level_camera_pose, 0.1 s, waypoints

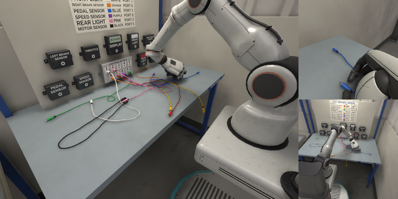R 184 412 1009, 13 86 50, 97 0 -24, 12, tips 24 43 155, 25 90 157, 9 62 105, -14 57 94, -30 56 84. Base. Camera 422, -1 52 86, 100 2 0
R546603502513586550597500476012t500500500i500500500m500500500r500500500l500500500 B500500500

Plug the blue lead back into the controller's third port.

R547604502516586548596499471011i499500500r500501499
